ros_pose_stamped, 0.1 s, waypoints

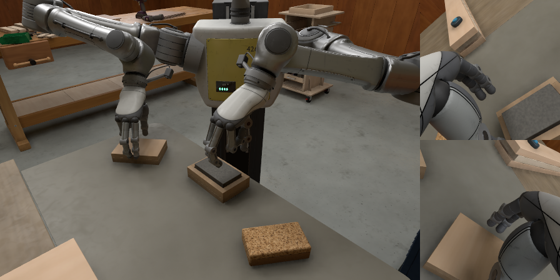R 426 -270 42, 0 0 -100, 100 -8 0, 96, tips 9 -5 134, 26 107 136, 7 107 135, -11 45 63. L 562 -22 107, 1 0 -100, -71 70 -1, 64, tips 12 -11 134, 26 -91 135, 6 -92 135, -11 -43 71. Camera 1089 -10 455, -85 -9 -52, -8 100 -3
right_pose: {position: {x: 0.4261, y: -0.2701, z: 0.0424}, orientation: {x: -0.735, y: -0.678, z: 0.002, w: 0.000}}
right_gripper: {position: 0.0963}
right_thumb: {thumb_x: 0.0094, thumb_y: -0.0055, thumb_z: 0.1340}
right_index: {index_x: 0.0264, index_y: 0.1074, index_z: 0.1356}
right_middle: {middle_x: 0.0072, middle_y: 0.1066, middle_z: 0.1354}
right_ring: {ring_x: -0.0107, ring_y: 0.0453, ring_z: 0.0627}
left_pose: {position: {x: 0.5622, y: -0.0221, z: 0.1069}, orientation: {x: -0.386, y: 0.923, z: -0.002, w: 0.003}}
left_gripper: {position: 0.0641}
left_thumb: {thumb_x: 0.0121, thumb_y: -0.0111, thumb_z: 0.1340}
left_index: {index_x: 0.0255, index_y: -0.0910, index_z: 0.1355}
left_middle: {middle_x: 0.0064, middle_y: -0.0917, middle_z: 0.1353}
left_ring: {ring_x: -0.0111, ring_y: -0.0430, ring_z: 0.0713}

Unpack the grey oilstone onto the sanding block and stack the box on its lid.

right_pose: {position: {x: 0.4353, y: -0.2450, z: 0.0844}, orientation: {x: -0.768, y: -0.639, z: -0.043, w: 0.018}}
right_gripper: {position: 0.1008}
right_thumb: {thumb_x: 0.0093, thumb_y: -0.0077, thumb_z: 0.1341}
right_index: {index_x: 0.0263, index_y: 0.1095, index_z: 0.1356}
right_middle: {middle_x: 0.0071, middle_y: 0.1095, middle_z: 0.1353}
right_ring: {ring_x: -0.0107, ring_y: 0.0433, ring_z: 0.0697}
left_pose: {position: {x: 0.5619, y: -0.0215, z: 0.1070}, orientation: {x: -0.386, y: 0.922, z: -0.002, w: 0.003}}
left_gripper: {position: 0.0616}
left_thumb: {thumb_x: 0.0122, thumb_y: -0.0107, thumb_z: 0.1339}
left_index: {index_x: 0.0255, index_y: -0.0900, index_z: 0.1355}
left_middle: {middle_x: 0.0066, middle_y: -0.0899, middle_z: 0.1353}
left_ring: {ring_x: -0.0112, ring_y: -0.0430, ring_z: 0.0712}
